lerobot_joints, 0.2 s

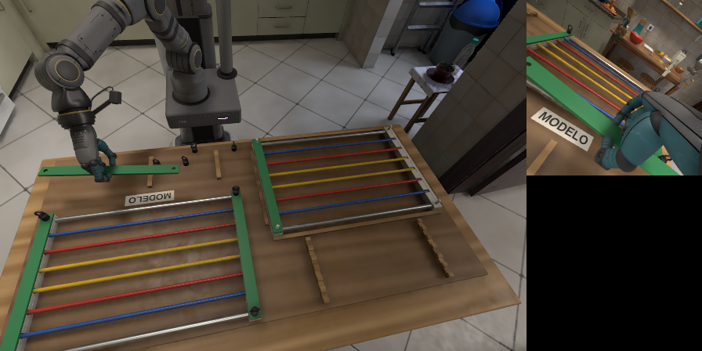R joints 27 23 0 77 29 51 -30, 568 -167 106, 3 20 -98, 99 -11 1, 9, tips 15 21 90, 15 54 91, 4 31 60. Torso joints 357. Base. Camera 971 74 612, -56 16 -82, 19 98 6
{"j1.pos": 27.3, "j2.pos": 23.2, "j3.pos": -0.2, "j4.pos": 76.6, "j5.pos": 28.9, "j6.pos": 50.8, "j7.pos": -29.9, "grip.pos": 11, "thumb_x.pos": 15.1, "thumb_y.pos": 21.2, "thumb_z.pos": 90.2, "index_x.pos": 14.9, "index_y.pos": 53.8, "index_z.pos": 91.2, "middle_x.pos": 4.5, "middle_y.pos": 31.3, "middle_z.pos": 60.5, "t1.pos": 357.5, "forward.pos": 0.0, "left.pos": 0.0, "turn_left.pos": 0.0}

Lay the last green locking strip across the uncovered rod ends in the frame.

{"j1.pos": 27.3, "j2.pos": 23.2, "j3.pos": -0.2, "j4.pos": 76.6, "j5.pos": 28.9, "j6.pos": 50.8, "j7.pos": -29.9, "grip.pos": 6, "thumb_x.pos": 14.7, "thumb_y.pos": 23.0, "thumb_z.pos": 89.2, "index_x.pos": 15.6, "index_y.pos": 49.7, "index_z.pos": 89.5, "middle_x.pos": 4.5, "middle_y.pos": 31.6, "middle_z.pos": 60.0, "t1.pos": 357.5, "forward.pos": 7.2, "left.pos": 14.6, "turn_left.pos": 0.0}
